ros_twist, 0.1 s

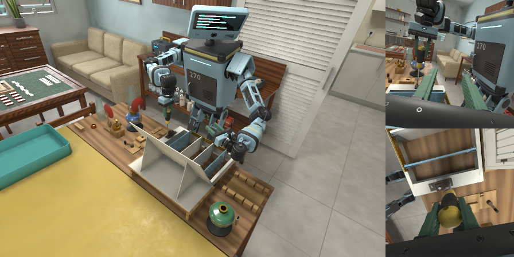R 486 62 257, 1 0 -100, 100 1 1, 33. L 437 340 280, -27 -96 8, -96 27 -2, 46. Base. Camera 1250 805 942, -65 -47 -59, -63 78 7

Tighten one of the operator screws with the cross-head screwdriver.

right_twist: {linear: {x: 0.003, y: 0.002, z: 0.000}, angular: {x: 0.01, y: -0.01, z: -2.04}}
right_gripper: {position: 0.000}
left_twist: {linear: {x: 0.000, y: 0.000, z: 0.000}, angular: {x: 0.00, y: 0.00, z: 0.00}}
left_gripper: {position: 0.046}
cmd_vel: {linear: {x: 0.000, y: 0.000}, angular: {z: 0.00}}
